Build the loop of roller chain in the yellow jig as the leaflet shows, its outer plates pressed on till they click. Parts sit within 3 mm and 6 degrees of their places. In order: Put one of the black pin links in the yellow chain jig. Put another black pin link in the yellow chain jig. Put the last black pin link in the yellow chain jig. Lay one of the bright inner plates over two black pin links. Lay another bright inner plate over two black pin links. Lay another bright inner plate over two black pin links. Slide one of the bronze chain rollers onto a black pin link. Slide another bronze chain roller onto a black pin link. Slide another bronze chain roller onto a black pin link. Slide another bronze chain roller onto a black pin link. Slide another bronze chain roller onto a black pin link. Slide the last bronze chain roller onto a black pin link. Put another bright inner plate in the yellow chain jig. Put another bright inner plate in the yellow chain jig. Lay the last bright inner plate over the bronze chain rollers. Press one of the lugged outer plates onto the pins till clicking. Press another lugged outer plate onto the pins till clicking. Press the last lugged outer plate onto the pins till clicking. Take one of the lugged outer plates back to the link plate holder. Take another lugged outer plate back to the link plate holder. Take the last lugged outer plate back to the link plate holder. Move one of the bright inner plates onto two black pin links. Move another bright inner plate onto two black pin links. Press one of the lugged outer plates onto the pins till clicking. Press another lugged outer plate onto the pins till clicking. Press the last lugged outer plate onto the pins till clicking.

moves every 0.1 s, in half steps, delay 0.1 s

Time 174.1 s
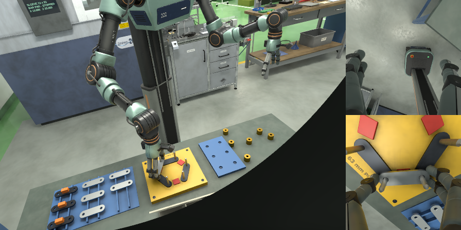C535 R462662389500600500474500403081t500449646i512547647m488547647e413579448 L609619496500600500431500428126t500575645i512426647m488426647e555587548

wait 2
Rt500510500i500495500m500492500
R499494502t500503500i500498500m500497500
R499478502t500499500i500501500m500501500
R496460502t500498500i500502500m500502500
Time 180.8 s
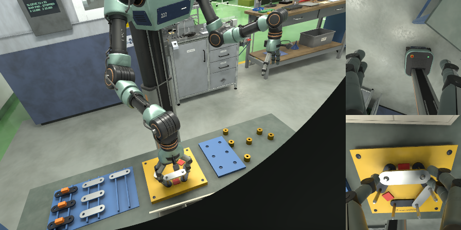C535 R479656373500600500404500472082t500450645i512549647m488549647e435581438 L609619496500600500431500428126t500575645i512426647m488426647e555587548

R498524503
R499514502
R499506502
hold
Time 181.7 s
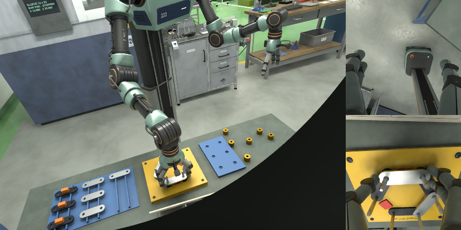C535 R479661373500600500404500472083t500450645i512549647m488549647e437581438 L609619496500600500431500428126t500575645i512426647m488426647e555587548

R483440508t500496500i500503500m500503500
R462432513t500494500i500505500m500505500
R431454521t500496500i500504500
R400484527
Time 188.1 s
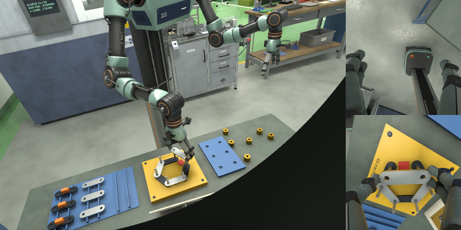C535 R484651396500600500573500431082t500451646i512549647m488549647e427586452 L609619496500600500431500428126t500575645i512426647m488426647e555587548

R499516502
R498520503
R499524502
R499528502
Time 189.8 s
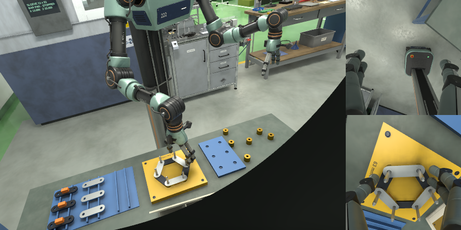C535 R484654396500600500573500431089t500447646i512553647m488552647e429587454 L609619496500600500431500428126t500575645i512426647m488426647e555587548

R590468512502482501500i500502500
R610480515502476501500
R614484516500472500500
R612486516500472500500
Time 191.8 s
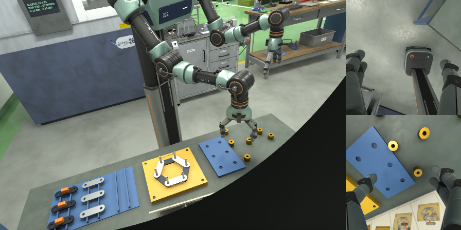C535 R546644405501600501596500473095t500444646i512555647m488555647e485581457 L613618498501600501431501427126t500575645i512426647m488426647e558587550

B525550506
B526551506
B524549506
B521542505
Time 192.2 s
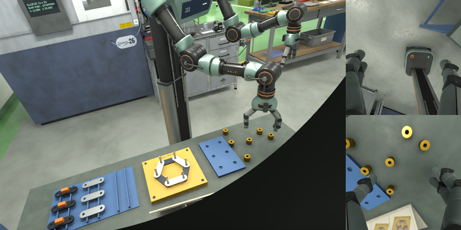C535 R571644414500600500597500475095t500444646i512555647m488555647e509581465 L636619509500600500433500426126t500575645i512426647m488426647e580587559

B516532503
B509519502
hold
hold
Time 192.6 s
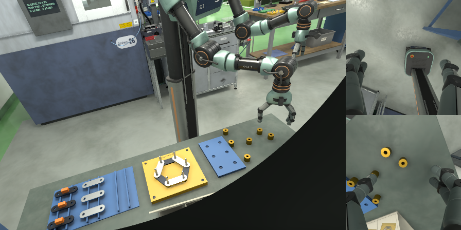C535 R587644421499600500597501476095t500444646i512555647m488555647e524581471 L652619517499600500433500425126t500575645i512426647m488426647e594587566

hold
hold
hold
hold
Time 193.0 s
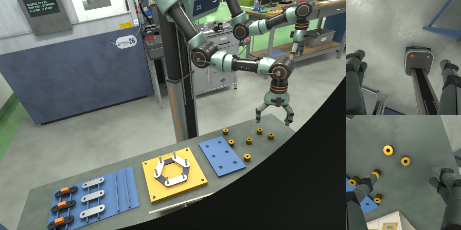C535 R585644421500600500597500476095t500444646i512555647m488555647e524581471 L650619516500600500433500425126t500575645i512426647m488426647e594587566

hold
hold
hold
hold
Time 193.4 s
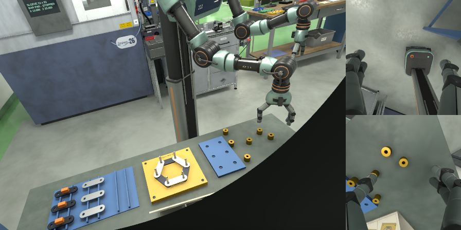C535 R587644421500600500597500476095t500444646i512555647m488555647e524581471 L651619516500600500433500425126t500575645i512426647m488426647e595587566

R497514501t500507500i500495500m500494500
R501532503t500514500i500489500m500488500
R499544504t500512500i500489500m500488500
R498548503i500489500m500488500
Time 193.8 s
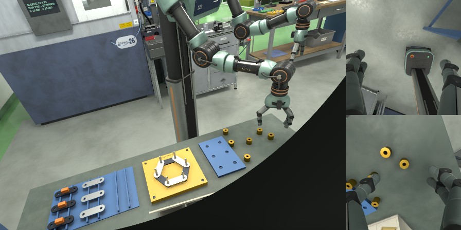C535 R586648421500600500597500476085t500449646i512551647m488550647e525581471 L651619516500600500433500425126t500575645i512426647m488426647e595587566

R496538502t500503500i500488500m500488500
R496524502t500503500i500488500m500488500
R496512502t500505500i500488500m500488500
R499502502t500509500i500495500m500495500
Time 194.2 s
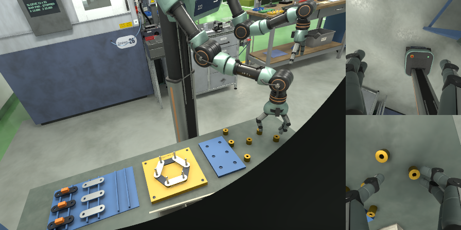C535 R586657422500600500597500476061t500458646i512535647m488534647e525580470 L651619516500600500433500425126t500575645i512426647m488426647e595587566

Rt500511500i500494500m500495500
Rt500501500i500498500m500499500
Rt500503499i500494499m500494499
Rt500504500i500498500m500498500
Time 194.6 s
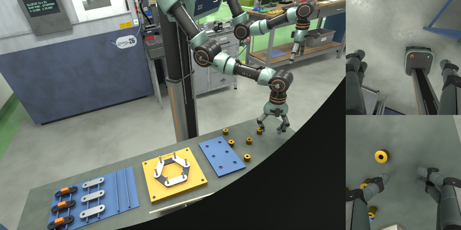C535 R586657422500600500597500476047t500465646i512530647m488529647e526580470 L651619516500600500433500425126t500575645i512426647m488426647e595587566

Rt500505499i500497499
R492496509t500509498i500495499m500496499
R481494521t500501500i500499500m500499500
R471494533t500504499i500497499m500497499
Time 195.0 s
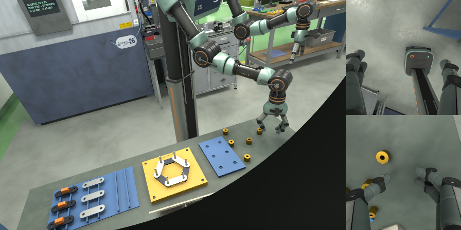C535 R586657423500600500597500476037t500472645i512525646m488525646e525580470 L651619516500600500433500425126t500575645i512426647m488426647e595587566

R465494542t500499501i500503501m500503501
R466498540
R476504529
R485506516m500501500
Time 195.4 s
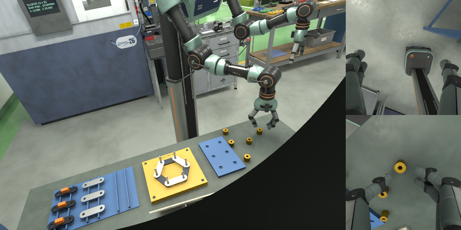C535 R579657431500600500597500476039t500472645i512527647m488527647e518586479 L651619516500600500433500425126t500575645i512426647m488426647e595587566

R494502506
hold
hold
hold
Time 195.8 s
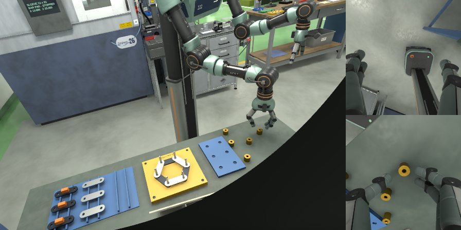C535 R578657432500600500597500476039t500471645i512527647m488527647e516587481 L651619516500600500433500425126t500575645i512426647m488426647e595587566

R496508502
R496522502
R497530501498498499500
R498530499
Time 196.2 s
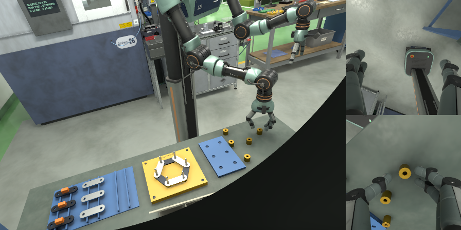C535 R578661432500600500597500476039t500471645i512527647m488527647e516587481 L651619516500600500433500425126t500575645i512426647m488426647e595587566

R497524501500500500500
R497516501
R499508502
hold
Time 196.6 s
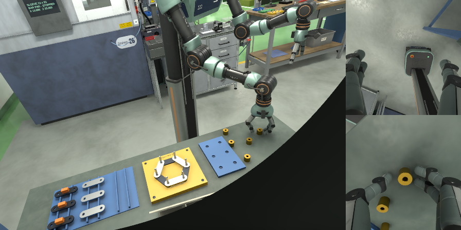C535 R578666432500600500597500476039t500471645i512527647m488527647e517587480 L651619516500600500433500425126t500575645i512426647m488426647e595587566

hold
hold
Rt500508500i500491500m500491500
Rt500512500i500487500m500488500
Rt500512500i500487500m500488500
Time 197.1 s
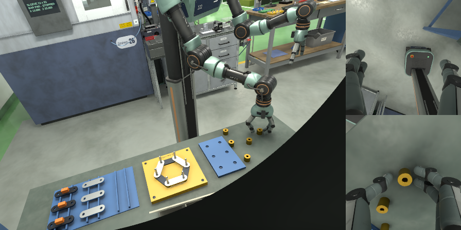C535 R578666432500600500597500476033t500475646i512524647m488524647e517586480 L651619516500600500433500425126t500575645i512426647m488426647e595587566

Rt500509500m500492500
Rt500502499i500498499m500498499
R497498501t500506497i500496497m500496498
Rt500509495i500493496m500493496
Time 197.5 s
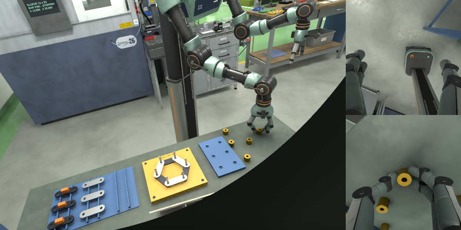C535 R578666432500600500597500476018t500482646i512517648m488517647e517586480 L651619516500600500433500425126t500575645i512426647m488426647e595587566

Rm500493497
R499490502t500510496i500491497m500492497
R499476502i500492498m500492498
R484464494
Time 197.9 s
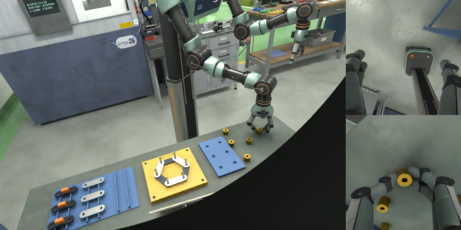C535 R578665432500600500597500476016t500483645i512516646m488516646e517587480 L651619516500600500433500425126t500575645i512426647m488426647e595587566

R461458483
R432462469
R406470457
R389478450
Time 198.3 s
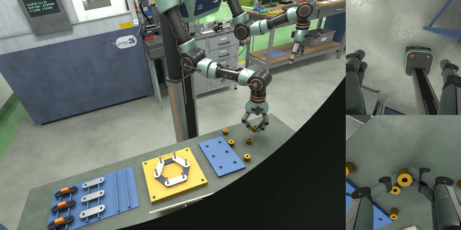C535 R567657427500600500597500476016t500483645i512516646m488516646e510589480 L651619516500600500433500425126t500575645i512426647m488426647e595587566

R386480448
R387480446
R387482449
R389482450
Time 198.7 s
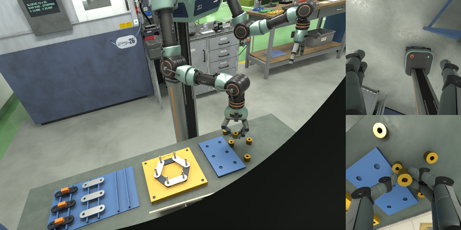C535 R545653417500600500597500476016t500483645i512516646m488516646e487590472 L650619516500600500433500425126t500575645i512426647m488426647e595587566

R387480449
R387480449
R386480448
R387480449
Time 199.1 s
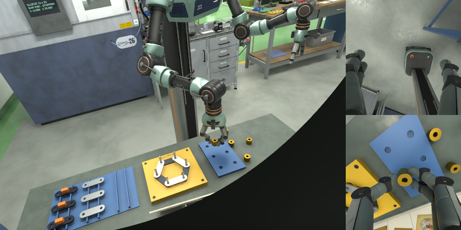C535 R518649404500600500597500477016t500483645i512516647m488516646e464582461 L651619516500600500433500425126t500575645i512426647m488426647e595587566

R392480453
R405484459
R422488465
R442494476
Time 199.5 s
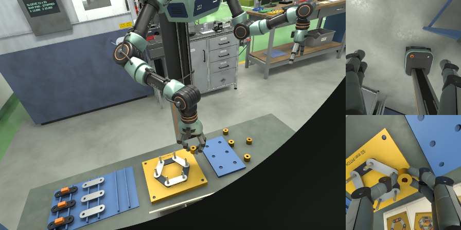C535 R496646394500600500597500476016t500483645i512516647m488516646e446566451 L650619516500600500433500425126t500575645i512426647m488426647e595587566

R464500486
R482502495
R492500502
R498498503
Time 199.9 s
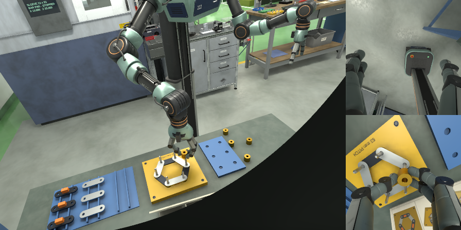C535 R489647390500600500597500476016t500483645i512516647m488516646e442560449 L651619516500600500433500425126t500575645i512426647m488426647e595587566

hold
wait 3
R502496504
hold
hold
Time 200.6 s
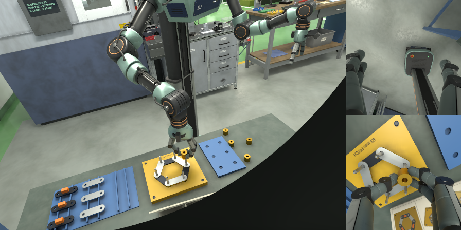C535 R489647390500600500597500476016t500483645i512516647m488516646e442560449 L650619516500600500433500425126t500575645i512426647m488426647e595587566

hold
R502504504500502500500
R502512504
R501516503
R501516503
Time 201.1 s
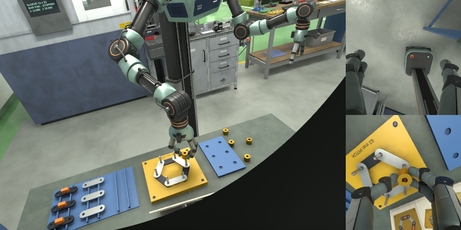C535 R489648390500600500597500476016t500483645i512516647m488516646e443562449 L650619516500600500433500425126t500575645i512426647m488426647e595587566

R501518503
R498520503
R499526504
R501532503
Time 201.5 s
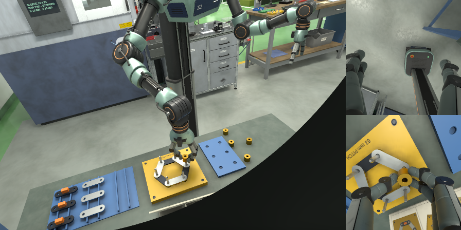C535 R489652390500600500597500476016t500483645i512516647m488516646e445566451 L650619516500600500433500425126t500575645i512426647m488426647e595587566

R499528504
R501516503
R501506503
hold
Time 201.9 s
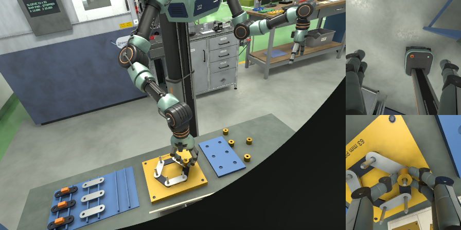C535 R489659390500600500597500476016t500483645i512516647m488516646e449570452 L650619516500600500433500425126t500575645i512426647m488426647e595587566

hold
R498498503t500505499i500496499m500496499
R499494502t500499500i500499500m500499500
R499480502t500499500i500502500m500502500
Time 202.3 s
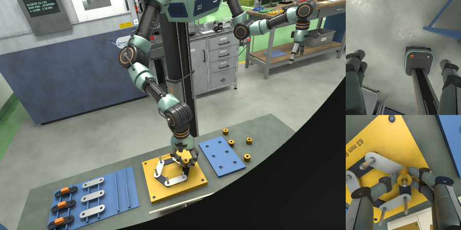C535 R489659391500600500597500476016t500483645i512516647m488516646e449570453 L650619516500600500433500425126t500575645i512426647m488426647e595587566

R502462504t500498500i500503500m500503500
R521450512t500497500i500504500m500504500
R544450520500498500500t500492500i500509500m500509500
R573470531500494500500t500492500i500509500m500509500
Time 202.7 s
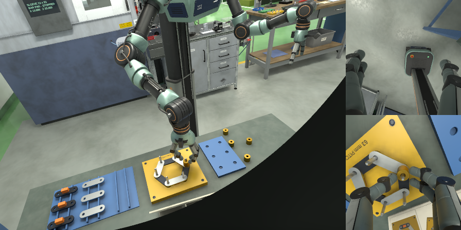C535 R491653391500600500597500476022t500480645i512519647m488519647e446567451 L650619516500600500433500425126t500575645i512426647m488426647e595587566

R598492541500492500500
R608504543500492500500t500497500
R611508542500492500500
R610508544500492500500
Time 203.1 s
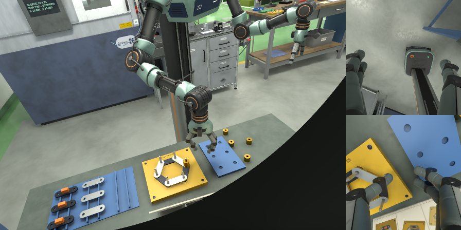C535 R510650399500600500598500481038t500472645i512527647m488527647e457576456 L651619516500600500433500425126t500575645i512426647m488426647e595587566

R606508544500492500500
R606508544500492500500
R607508545500492500500
R601508543498492499500
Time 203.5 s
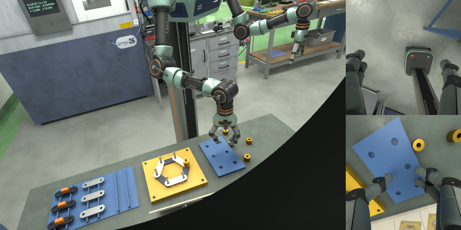C535 R535653408500600500599500487039t500472645i512527647m488528647e479587464 L651619516500600500433500425126t500575645i512426647m488426647e595587566

R590508538498492499500
R576508531500494500500
R558510524500496500500
R541512518
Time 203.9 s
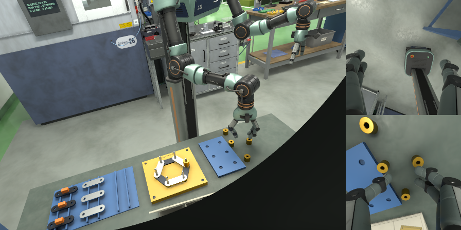C535 R555655416500600500600500492039t500472645i512527647m488528647e498589471 L651619516500600500433500425126t500575645i512426647m488426647e595587566

R522512510
R508508506
hold
hold
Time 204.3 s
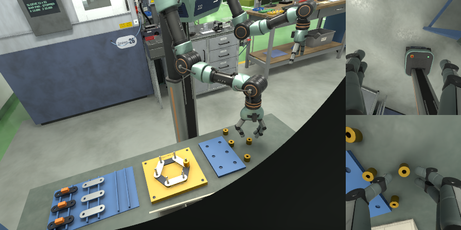C535 R562658418500600500600500493039t500472645i512527647m488528647e504589472 L651619516500600500433500425126t500575645i512426647m488426647e595587566

hold
hold
R497498501
R496498499
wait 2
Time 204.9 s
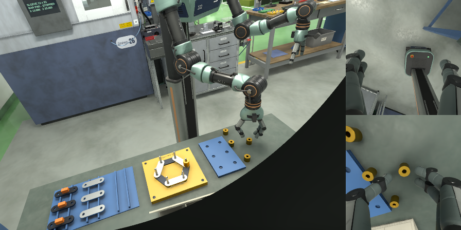C535 R561657418500600500600500493039t500472645i512527647m488528647e503589472 L651619516500600500433500425126t500575645i512426647m488426647e595587566

hold
R497510501
R497522501
R499528502
R500530500
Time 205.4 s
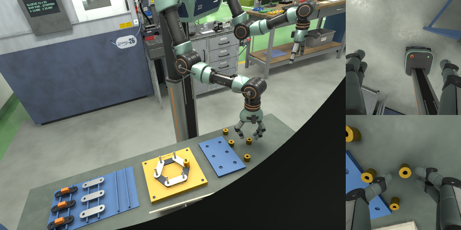C535 R561660418500600500600500493039t500472645i512527647m488528647e504589472 L651619516500600500433500425126t500575645i512426647m488426647e595587566

R499524502
R498516503
R498508503
hold
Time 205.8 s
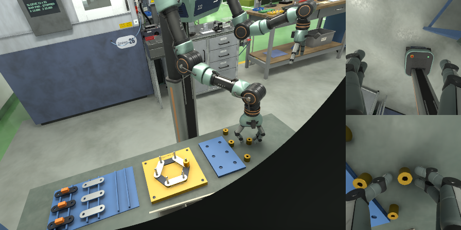C535 R561666418500600500600500493039t500472645i512527647m488528647e505588472 L651619516500600500433500425126t500575645i512426647m488426647e595587566

hold
Rt500504500i500495500m500495500
Rt500511500i500487500m500488500
Rt500511500m500488500
Rt500512500i500487500m500487500
